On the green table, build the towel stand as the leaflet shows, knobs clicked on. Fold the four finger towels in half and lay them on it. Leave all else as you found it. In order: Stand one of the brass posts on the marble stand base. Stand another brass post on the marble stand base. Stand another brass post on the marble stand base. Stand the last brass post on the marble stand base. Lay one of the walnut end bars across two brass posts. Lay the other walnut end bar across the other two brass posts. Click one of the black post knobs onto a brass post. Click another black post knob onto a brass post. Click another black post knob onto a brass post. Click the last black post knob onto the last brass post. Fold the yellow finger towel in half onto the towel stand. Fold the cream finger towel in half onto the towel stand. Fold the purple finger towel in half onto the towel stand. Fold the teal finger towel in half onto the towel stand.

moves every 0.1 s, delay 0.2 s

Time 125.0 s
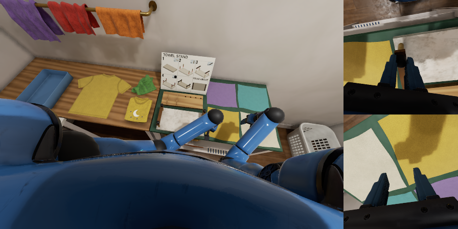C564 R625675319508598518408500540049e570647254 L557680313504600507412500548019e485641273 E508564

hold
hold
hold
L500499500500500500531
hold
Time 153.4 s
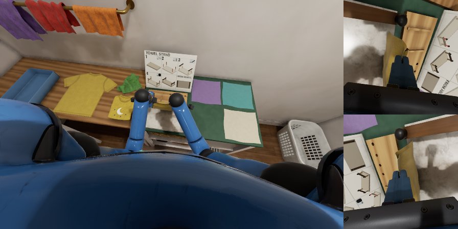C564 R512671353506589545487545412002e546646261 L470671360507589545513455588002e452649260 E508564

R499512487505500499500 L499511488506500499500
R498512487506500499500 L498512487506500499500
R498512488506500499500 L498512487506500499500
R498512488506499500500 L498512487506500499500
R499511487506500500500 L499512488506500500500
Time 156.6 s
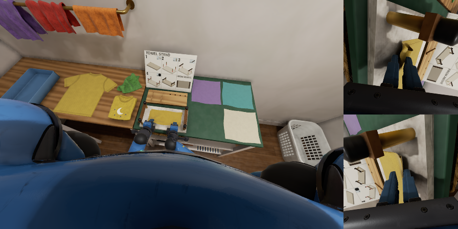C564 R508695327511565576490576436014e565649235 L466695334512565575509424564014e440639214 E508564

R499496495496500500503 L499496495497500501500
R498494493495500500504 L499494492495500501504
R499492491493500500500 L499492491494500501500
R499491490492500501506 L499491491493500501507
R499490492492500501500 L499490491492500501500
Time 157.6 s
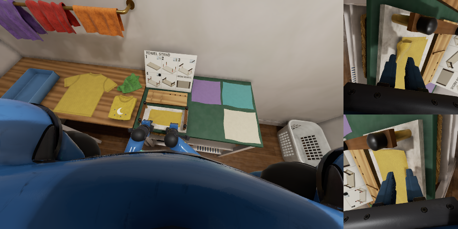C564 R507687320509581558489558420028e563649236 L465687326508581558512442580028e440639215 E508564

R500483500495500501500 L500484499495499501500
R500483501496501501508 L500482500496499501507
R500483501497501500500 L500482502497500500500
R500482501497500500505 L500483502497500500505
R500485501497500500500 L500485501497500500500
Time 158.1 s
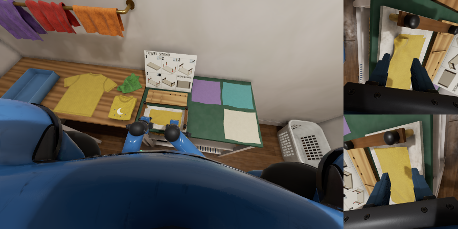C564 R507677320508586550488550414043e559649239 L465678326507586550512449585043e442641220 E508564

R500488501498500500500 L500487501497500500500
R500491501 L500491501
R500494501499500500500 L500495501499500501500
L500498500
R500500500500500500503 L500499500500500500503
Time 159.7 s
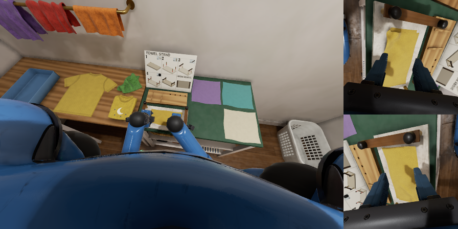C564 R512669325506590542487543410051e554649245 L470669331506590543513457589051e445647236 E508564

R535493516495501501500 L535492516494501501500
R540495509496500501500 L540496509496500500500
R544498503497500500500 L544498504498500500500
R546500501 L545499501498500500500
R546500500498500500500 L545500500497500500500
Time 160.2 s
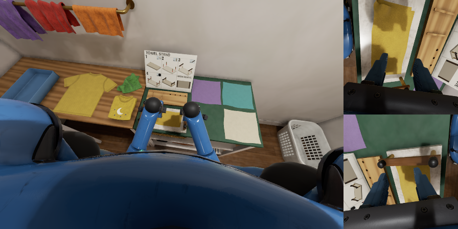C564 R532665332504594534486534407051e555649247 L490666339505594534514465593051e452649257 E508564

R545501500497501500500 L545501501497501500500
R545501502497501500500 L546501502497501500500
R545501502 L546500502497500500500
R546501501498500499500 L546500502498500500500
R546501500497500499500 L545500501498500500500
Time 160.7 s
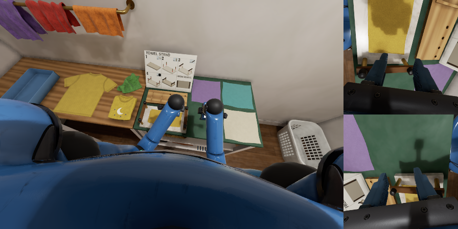C564 R557666333503595530485530406051e557649246 L515666339504596529514470594051e465647270 E508564

R544500501497501500500 L544500500497501499500
R542500501498501500500 L542500501497501499500
R536500501498500500500 L536500502498500500500
R528501501 L528500501499500500500
R519500501499500499500 L519500500
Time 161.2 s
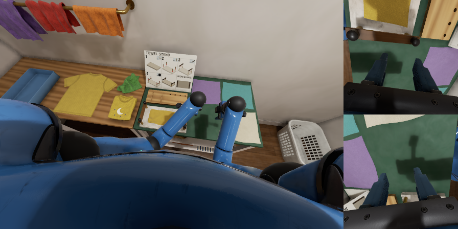C564 R582666333503597525485525404051e560648251 L540666340503597525515475596051e480641279 E508564

R511499500 L511499500499500499500
R505499500
hold
L500500500
hold
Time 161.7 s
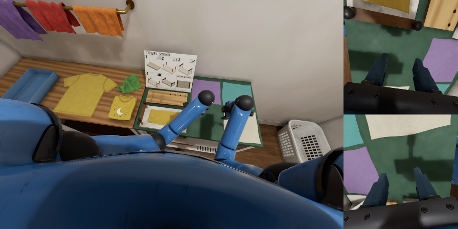C564 R587666334503597524485524404051e562648254 L545666340504597524515476596051e484639281 E508564

hold
B500495500
B500487500
L501500499 B500478500
B501470500
B501463500
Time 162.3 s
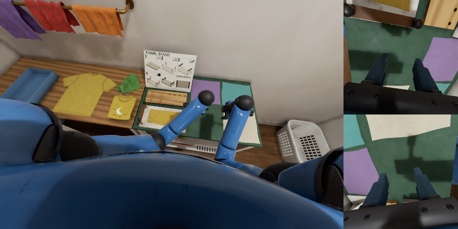C564 R588666334504597524485524404051e565648253 L546666340505597524514476596051e487639281 E508564

B501457500
B501452500
B501449500
B501447500
B501447500
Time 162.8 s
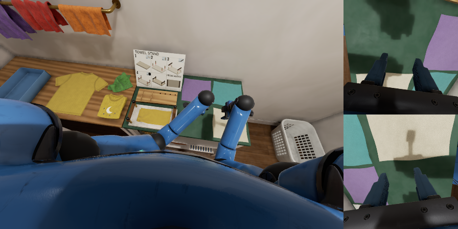C564 R587666334504597524485524404051e562648253 L545666340504597524515476596051e484639281 E508564

B501448500
B501450500
B501454500
B501460500
B500466500
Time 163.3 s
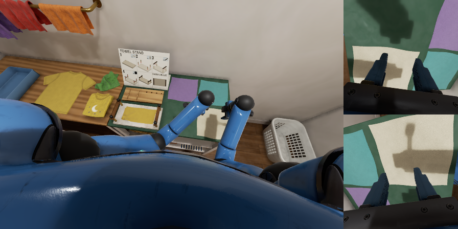C564 R587667334503597524485524404051e561648254 L544666340504597524515476596051e483639281 E508564

B500474500
B500483500
B501491500
hold
hold
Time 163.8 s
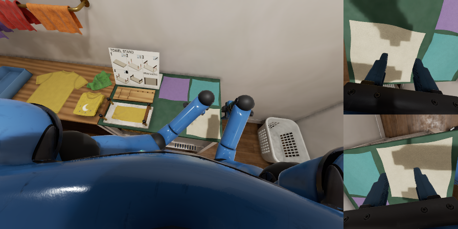C564 R586667334503597524485524404051e561648254 L544666340504597524515476596051e483639281 E508564

hold
hold
hold
R501506499499500500500 L501506499499500500500
R499513500497500501500 L499513500497500501500
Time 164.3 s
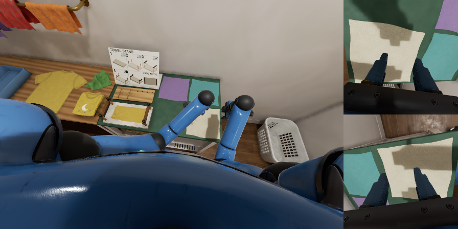C564 R587666334504597524485524404051e562648253 L545666340504597524515476596051e484639281 E508564

R497520500494500501500 L497520501494500501500
R497526500492500501500 L497526501492500501500
R498530500492500501500 L498530500492500501500
R498530499493500501500 L499530499493500501500
R498529499492500501500 L498529499493500501500
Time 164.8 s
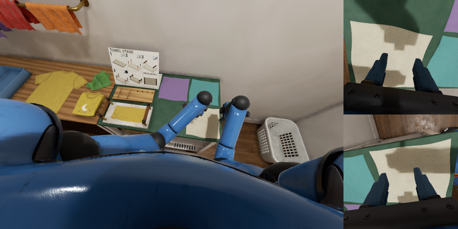C564 R586677334502599514485514402051e562648255 L544677340502599514515486598051e483639283 E508564

R498528499492500501500 L498528499492501501500
R498521499495501501500 L499522500494501501500
R499514499497501501500 L499514500496500501500
R499507500498500501500 L498506500
L499501500
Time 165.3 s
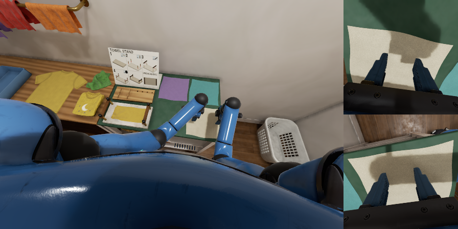C564 R585691333500600501484501401051e562647257 L543692340500600501516499599051e484637286 E508564

hold
hold
R502503499 L499503500
R504507499500500499500 L497507500
R505510499 L495511501500500499500
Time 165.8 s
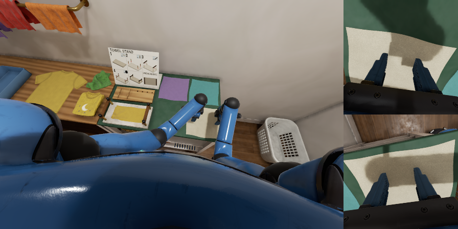C564 R585693333499600500484500401051e563647258 L543693340500600500516500599051e484637286 E508564

R505513499 L495513501
R505514500 L496514501
R503514500 L497513501
R502511500 L498511500
R501508499 L499509500
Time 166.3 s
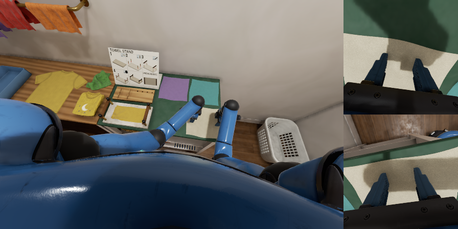C564 R588700333500600500484500401051e563647257 L541700341500600500516500599051e482638286 E508564

R500504499 L500504500
hold
hold
hold
R500500500 L500500500
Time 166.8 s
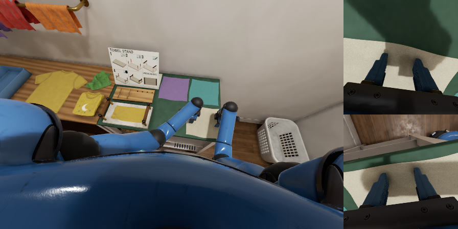C564 R588703333500600500484500401051e563647257 L540703341500600500516500599051e482638286 E508564

hold
R500501500 L500501500
R500502500 L500502500
R500502500 L500502500
R500502500 L500502500
R500503500 L500503500500500500497
R500504500500500500497
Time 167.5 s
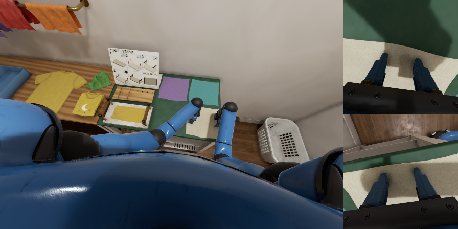C564 R588704333500600500484500401051e563647257 L540704341500600500516500599051e482638286 E508564

R500503500500500500496
R500503500500500500509
hold
R500504500500500500492 L500503500500500500495
R500503500
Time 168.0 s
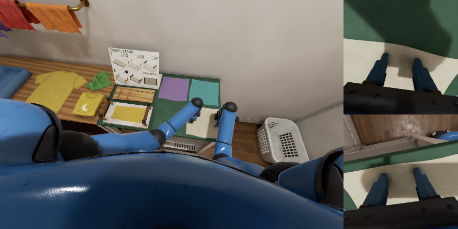C564 R588704333501600500484500401048e563647258 L541704341500600500516500599048e483638286 E508564

L500503500500500500497
hold
hold
hold
R500503500500500500493 L500503500500500500495
hold
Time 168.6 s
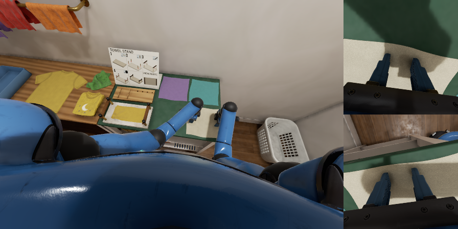C564 R588704333501600500484500401043e563647258 L541704341500600500516500599041e483638286 E508564

L500503500500500500497
hold
R500504500500500500492 L500503501500500500494
hold
R500503500500500500492 L500504501500500500493
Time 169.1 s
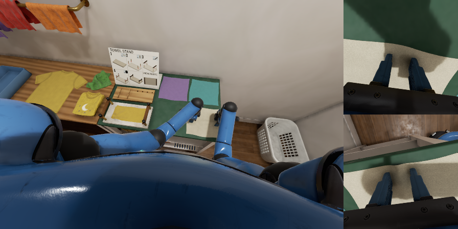C564 R588704333501600500484500401031e563647258 L541704341500600500516500599030e483638286 E508564

hold
L500503500
hold
R500503501500500501493 L500503501500500500492
hold
R500503500500500500500
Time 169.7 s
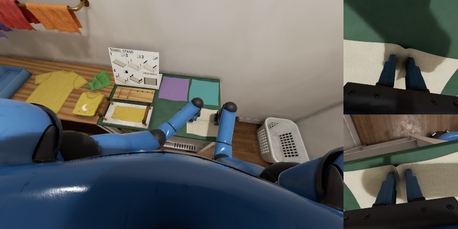C564 R588704333501600500484500401017e563647258 L541704341500600500516500599017e483638286 E508564

R500504500500500500497
R500503500500500500493 L500503500500500500493
hold
R500503501500500500495 L499504500500500500495
hold
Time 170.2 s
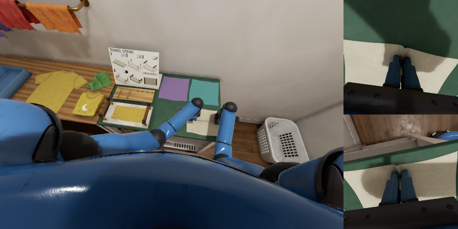C564 R588704333501600500484500401008e563648257 L541704341500600500516500599008e483638286 E508564

L499503500
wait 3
L500504500
hold
hold
L499503500
hold
hold
L499504500
hold
hold
L499503500
hold
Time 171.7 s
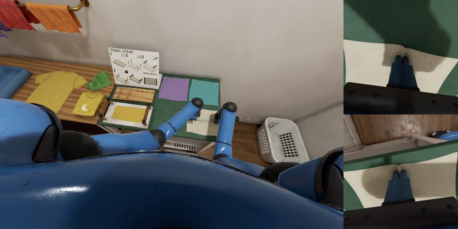C564 R588704333501600500484500401002e563648257 L541704341500600501516499599002e483638286 E508564

hold
L499504500
hold
hold
L499503500
hold
hold
L499504500
hold
hold
L499503500
hold
hold
L499504500
hold
hold
L499503500
hold
hold
L499504500
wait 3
L499503500
hold
hold
L499504500
hold
hold
L499503500
hold
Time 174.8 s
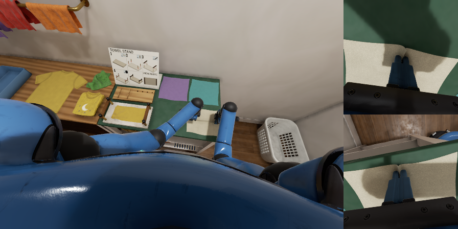C564 R588704333501600500484500401002e563648257 L541704341500600501516499599002e483638286 E508564

hold
L499504500
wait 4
R500502500 L499502500
R500500500 L499500500
R500496500 L499496500
R500492500 L500491500
R500487500 L500487500
R500483500 L500484499
